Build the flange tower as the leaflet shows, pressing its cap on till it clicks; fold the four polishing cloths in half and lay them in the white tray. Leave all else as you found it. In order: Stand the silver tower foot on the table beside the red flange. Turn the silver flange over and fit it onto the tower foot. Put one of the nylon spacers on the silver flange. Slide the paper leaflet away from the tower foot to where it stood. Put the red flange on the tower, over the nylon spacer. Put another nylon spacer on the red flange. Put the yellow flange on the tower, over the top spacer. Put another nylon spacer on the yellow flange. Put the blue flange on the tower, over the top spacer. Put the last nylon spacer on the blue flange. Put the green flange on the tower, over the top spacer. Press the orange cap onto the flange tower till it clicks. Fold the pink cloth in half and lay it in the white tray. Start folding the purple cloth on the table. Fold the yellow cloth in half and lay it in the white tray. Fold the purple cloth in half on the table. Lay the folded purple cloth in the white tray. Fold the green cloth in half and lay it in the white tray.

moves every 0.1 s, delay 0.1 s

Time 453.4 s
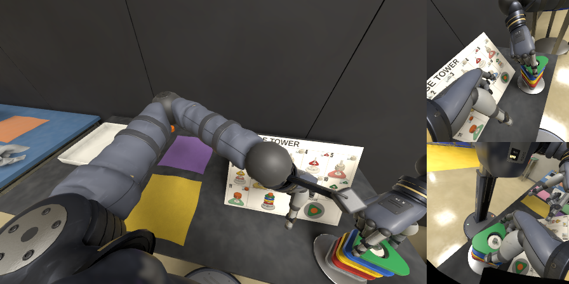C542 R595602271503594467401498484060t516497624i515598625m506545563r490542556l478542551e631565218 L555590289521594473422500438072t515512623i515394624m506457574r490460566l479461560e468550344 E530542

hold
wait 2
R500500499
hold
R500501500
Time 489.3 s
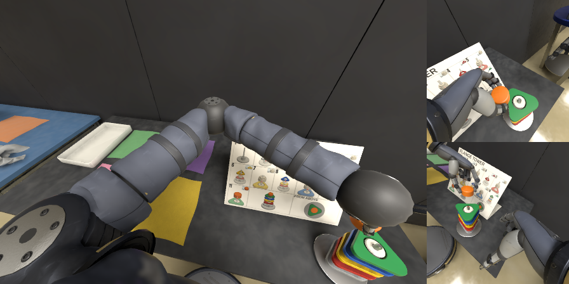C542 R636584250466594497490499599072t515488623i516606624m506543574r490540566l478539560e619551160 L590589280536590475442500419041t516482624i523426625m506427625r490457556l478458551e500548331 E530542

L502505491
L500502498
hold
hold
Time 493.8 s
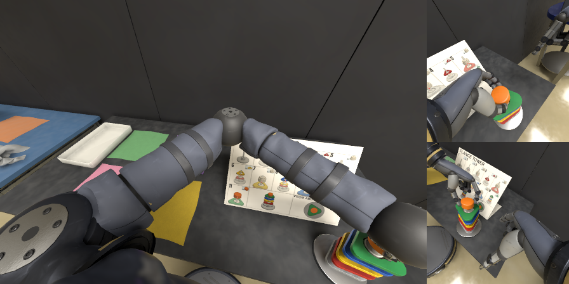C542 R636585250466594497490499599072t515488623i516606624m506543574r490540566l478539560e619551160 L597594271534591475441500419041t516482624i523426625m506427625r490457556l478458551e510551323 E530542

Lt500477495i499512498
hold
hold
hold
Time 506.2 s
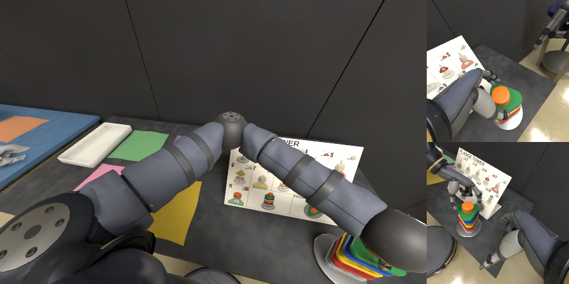C542 R636585250466594497490499599072t515488623i516606624m506543574r490540566l478539560e619551160 L597598272534591475441500419073t515497624i524409626m506409625r490460566l478461560e510554323 E530542

L481477510500501501500
L474479512501502502500
L467485513502503502500e475488518
L463491514502503502500e471489519
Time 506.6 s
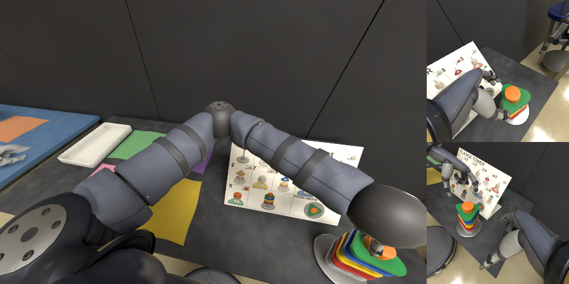C542 R636585250466594497490499599072t515488623i516606624m506543574r490540566l478539560e619551160 L587589276533591475439500421073t515497624i524409626m506409625r490460566l478461560e504550328 E530542

L462493514502503503500e469492519
L461493513501503503500e468494517
L462492513501503503500e466492516
L466493512502503503500
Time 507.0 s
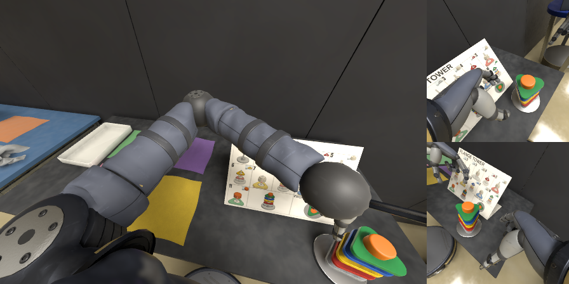C542 R636585250466594497490499599072t515488623i516606624m506543574r490540566l478539560e619551160 L571586282529593476436500423073t515497624i524409626m506409625r490460566l478461560e491546336 E530542

L474495509
L484497505501501502500
L494499502500501501500
hold
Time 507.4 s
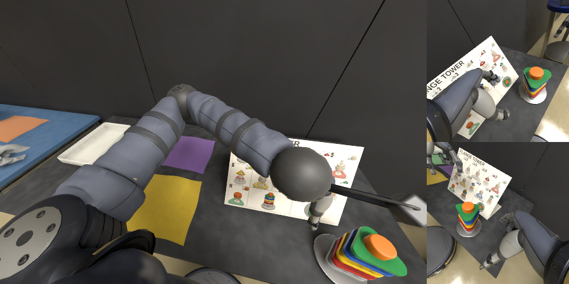C542 R637584249466594497490499599072t515488623i516606624m506543574r490540566l478539560e619551160 L561584286526594478434500425073t515497624i524409626m506409625r490460566l478461560e481544340 E530542

hold
hold
hold
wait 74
B500500498
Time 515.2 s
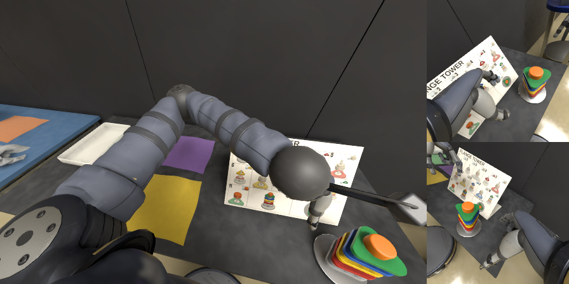C542 R636585250466594497490499599072t515488623i516606624m506543574r490540566l478539560e619551160 L561584286525594477434500425073t515497624i524409626m506409625r490460566l478461560e480544341 E530542

B500500491
B500500480
B500500469
R501500498 B500500460
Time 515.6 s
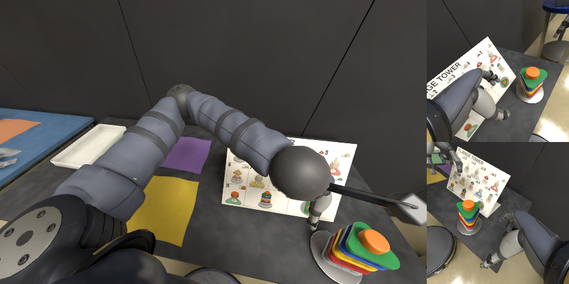C542 R637584249466594497490500599072t515488623i516606624m506543574r490540566l478539560e620551161 L561584286525594477434500425073t515497624i524409626m506409625r490460566l478461560e479544340 E530542

B500500452
R500500499 L500500499 B500500444
R499500499 B500500437
B500500431
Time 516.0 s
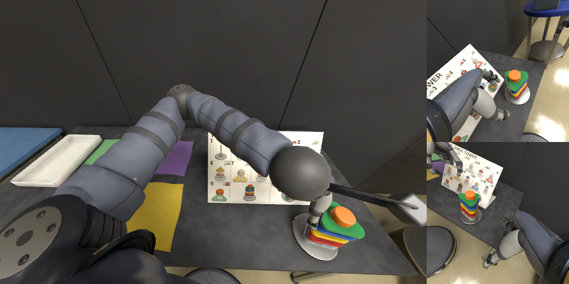C542 R637585249466594497490499599072t515488623i516606624m506543574r490540566l478539560e620551163 L561584286525594477434500425073t515497624i524409626m506409625r490460566l478461560e477544340 E530542

R500500499 B500500426
R500500499 L501499499 B500500423
B500500421
B500500420
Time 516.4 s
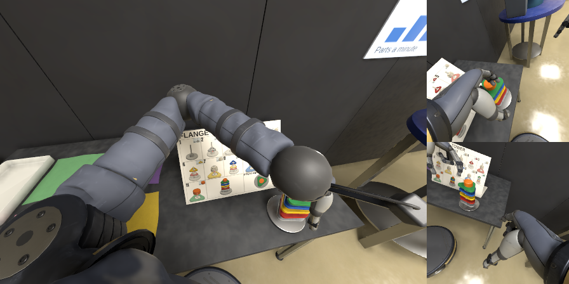C542 R637585249466594497490499599072t515488623i516606624m506543574r490540566l478539560e620551163 L561584286525594477434500425073t515497624i524409626m506409625r490460566l478461560e477544340 E530542

L499500500 B500500421
B500500423
B500500426
B500500430
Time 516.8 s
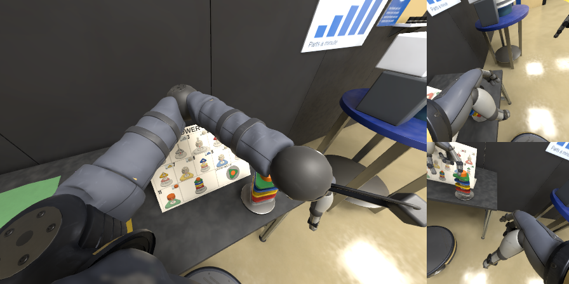C542 R637585249466594497490499599072t515488623i516606624m506543574r490540566l478539560e620551163 L561584286525594477434500425073t515497624i524409626m506409625r490460566l478461560e477544340 E530542

B500500436
B500500443
B500500451
B500500460
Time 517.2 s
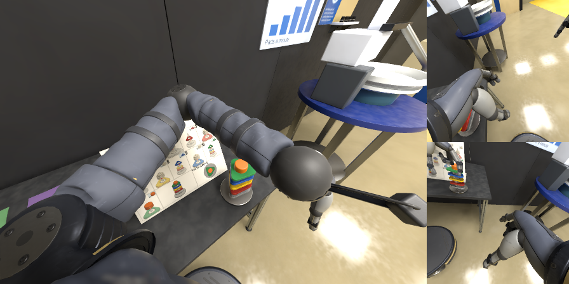C542 R636585249466594497490499600072t515488623i516606624m506543574r490540566l478539560e619551162 L561584286525594477434500425073t515497624i524409626m506409625r490460566l478461560e478544340 E530542

L499500501 B500500470
R499500502 B500500480
B500500490
R499499502 L498500501 B497500497
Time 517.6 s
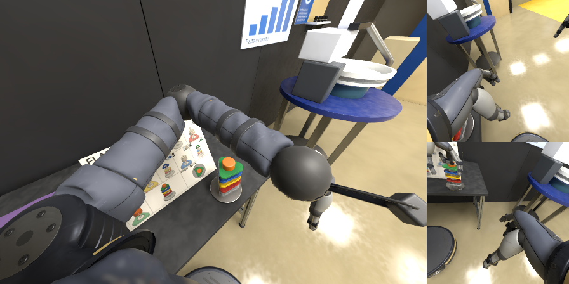C542 R636585249466594497490499600072t515488623i516606624m506543574r490540566l478539560e619551160 L561584286525594477434500425073t515497624i524409626m506409625r490460566l478461560e480544341 E530542

B491500500
B482500501
R499499497 B473500501
B465500500
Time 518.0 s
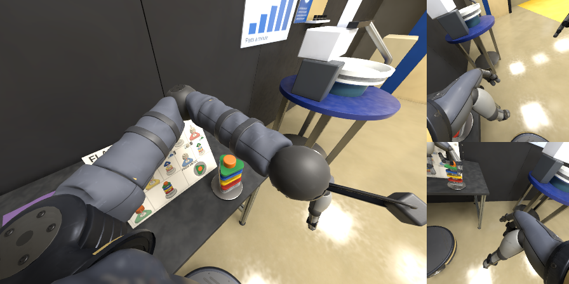C542 R636585249466594497490500599072t515488623i516606624m506543574r490540566l478539560e619551160 L561584286525594477434499425073t515497624i524409626m506409625r490460566l478461560e480544341 E530542

B457500500
B450500500
B444500500
B439500500
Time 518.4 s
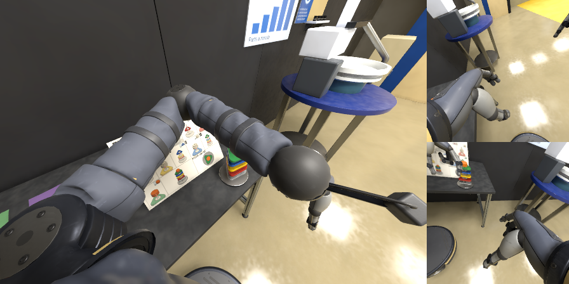C542 R636585249466594497490500599072t515488623i516606624m506543574r490540566l478539560e620551162 L561584286525594477434499425073t515497624i524409626m506409625r490460566l478461560e481544343 E530542

B435500500
B432500500
B431500500
B431500500
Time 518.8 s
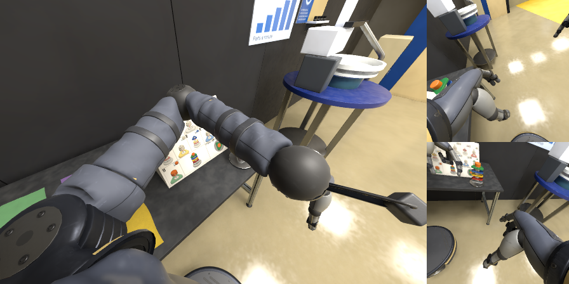C542 R637585249466594497490499599072t515488623i516606624m506543574r490540566l478539560e621551163 L561584286525594477434500425073t515497624i524409626m506409625r490460566l478461560e482544344 E530542

B431500500
B433500500
B437500500
B442500500
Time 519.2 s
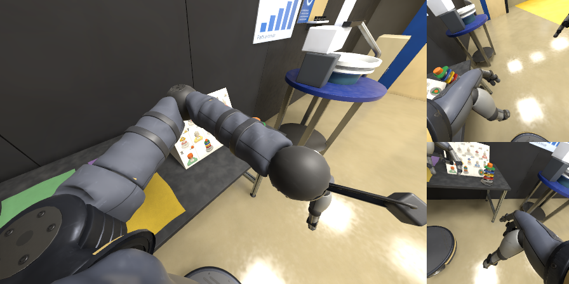C542 R637585250466594497490499599072t515488623i516606624m506543574r490540566l478539560e621551163 L561584286525594477434500425073t515497624i524409626m506409625r490460566l478461560e482544344 E530542

B447500500
B453500500
B460500500
B469500500
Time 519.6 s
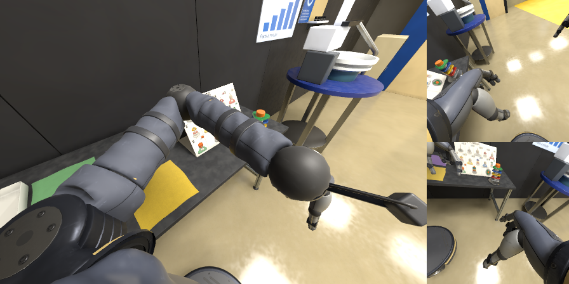C542 R637585250466594497490499599072t515488623i516606624m506543574r490540566l478539560e620551162 L561584286526594477434500425073t515497624i524409626m506409625r490460566l478461560e481544343 E530542

B478500500
B486500500
B494500501
B499500504
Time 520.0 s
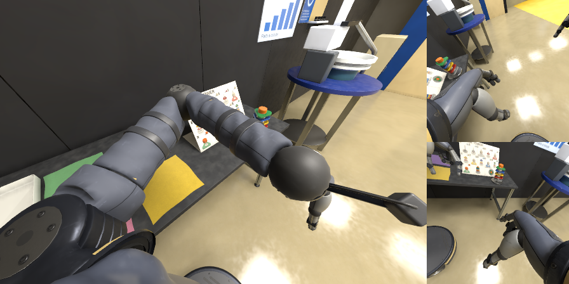C542 R637585250466594497490499600072t515488623i516606624m506543574r490540566l478539560e619551160 L561584286526594477434500425073t515497624i524409626m506409625r490460566l478461560e480544341 E530542

B501500511
B501500519
B500500526
R499499501 B500500532
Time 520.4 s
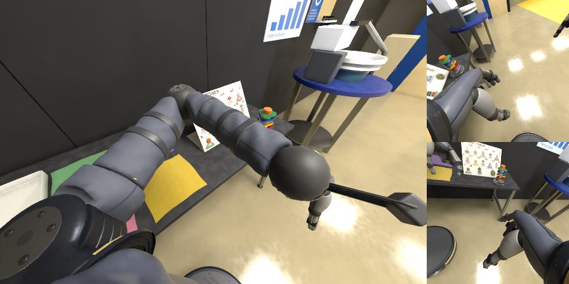C542 R636585249466594497490499599072t515488623i516606624m506543574r490540566l478539560e618551159 L561584286525594477434500425073t515497624i524409626m506409625r490460566l478461560e481544341 E530542

R499499501 B500500539
B500500546
B500500552
R499500501 L499500501 B500500557
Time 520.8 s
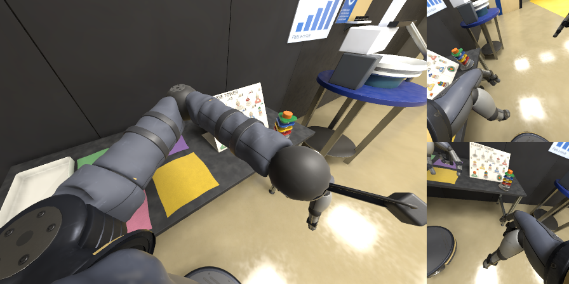C542 R636585250466594497490499599072t515488623i516606624m506543574r490540566l478539560e617551158 L561584286525594477434500425073t515497624i524409626m506409625r490460566l478461560e482544341 E530542

B500500562
B500500566
B500500571
B500500574
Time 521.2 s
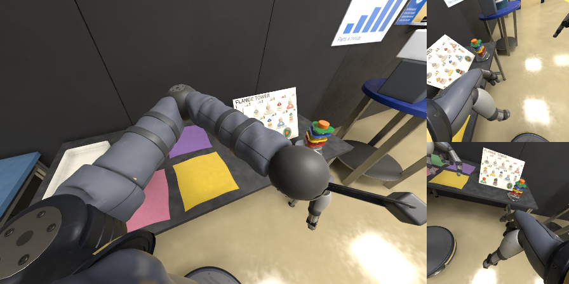C542 R636585250466594497490499599072t515488623i516606624m506543574r490540566l478539560e617551157 L561584286525594477434500425073t515497624i524409626m506409625r490460566l478461560e483544341 E530542

R499500501 B500500578
B500500580
B500500582
B500500583
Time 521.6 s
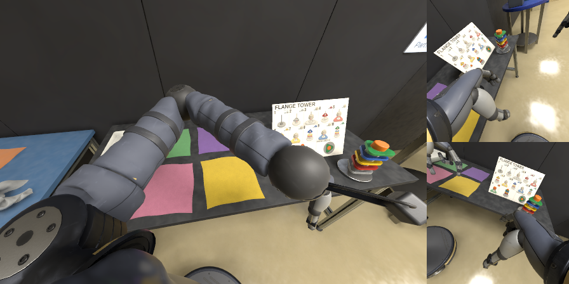C542 R636585250466594497490499599072t515488623i516606624m506543574r490540566l478539560e617551156 L561584286525594477434500425073t515497624i524409626m506409625r490460566l478461560e483544341 E530542

L499500500 B500500584
B500500584
B500500583
B500500581
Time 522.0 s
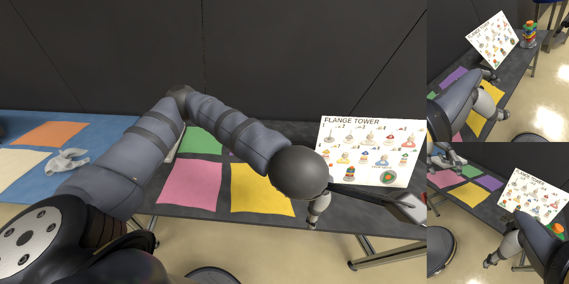C542 R636585250466594497490499599072t515488623i516606624m506543574r490540566l478539560e617551156 L560584286525594477434500425073t515497624i524409626m506409625r490460566l478461560e483544341 E530542

B500500580
B500500577
B500500574
B500500570
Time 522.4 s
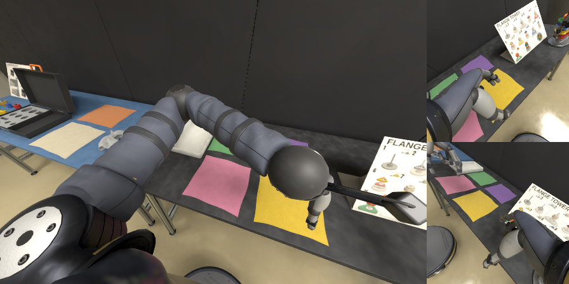C542 R636585250466594497490500599072t515488623i516606624m506543574r490540566l478539560e617551157 L560584286525594477434500425073t515497624i524409626m506409625r490460566l478461560e483544341 E530542

B500500566
R500499499 B500500561
B500500556
B500500550
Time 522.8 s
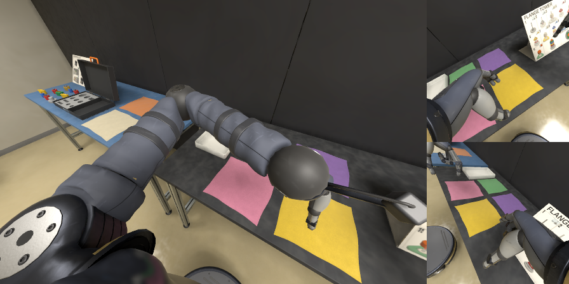C542 R636585250466594497490500599072t515488623i516606624m506543574r490540566l478539560e618551157 L560584286525594477434500425073t515497624i524409626m506409625r490460566l478461560e482544341 E530542

B500500543
R500500499 B500500537
L501499499 B500500531
B500500524
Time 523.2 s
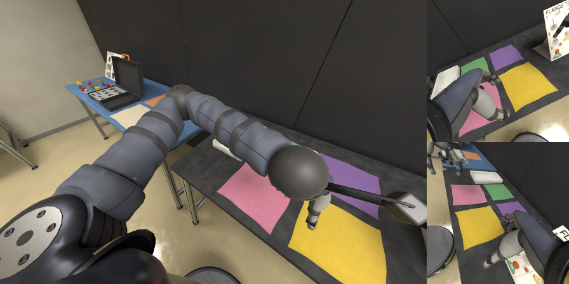C542 R636585250466594497490499599072t515488623i516606624m506543574r490540566l478539560e618551158 L561584286525594477434500425073t515497624i524409626m506409625r490460566l478461560e481544341 E530542

R500500499 B500500517
R500500498 B500500509
L500500499
hold
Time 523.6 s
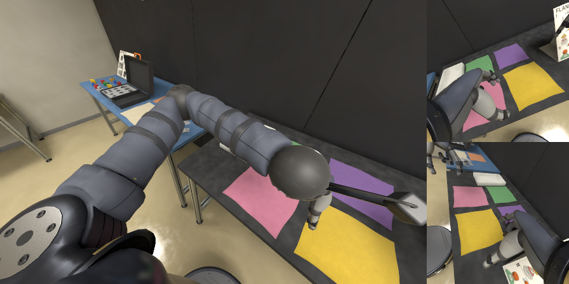C542 R636585249466594497490500599072t515488623i516606624m506543574r490540566l478539560e619551160 L561584286525594477434500425073t515497624i524409626m506409625r490460566l478461560e480544340 E530542

hold
hold
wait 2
E494501
E473503
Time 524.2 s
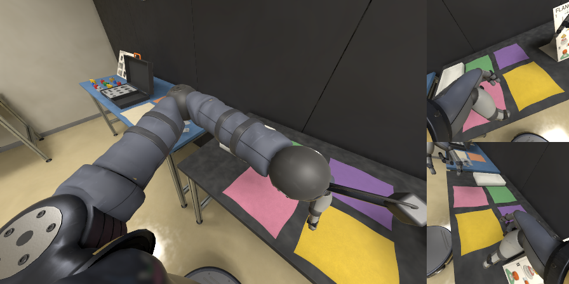C542 R636585249466594497490499599072t515488623i516606624m506543574r490540566l478539560e619551160 L561584286525594477434500425073t515497624i524409626m506409625r490460566l478461560e480544340 E530542

E442506
E410509
E390512
E388512
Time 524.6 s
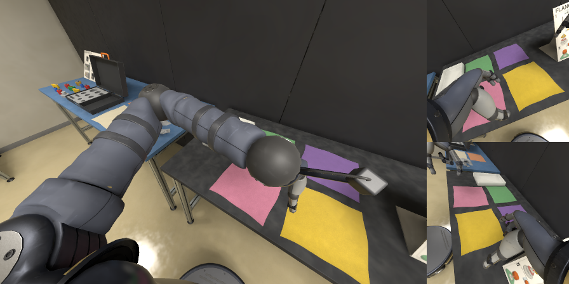C543 R630584277467594490470499596072t515488623i516606624m506543574r490540566l478539560e630551185 L548583297529594483450500414073t515497624i524409626m506409625r490460566l478461560e458544335 E519543

E406510
E439506
hold
hold
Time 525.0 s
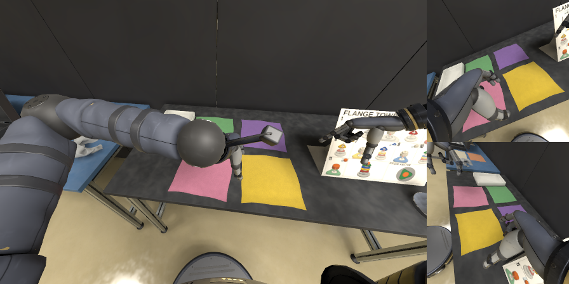C546 R599583327474594478434499575072t515488623i516606624m506543574r490540566l478539560e637550244 L516583312534594496490500401073t515497624i524409626m506409625r490460566l478461560e419543309 E494546

hold
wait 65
Li499499500m500502500
Lt500504500i497494500m499517494
Lt500510500i494489499m499535479
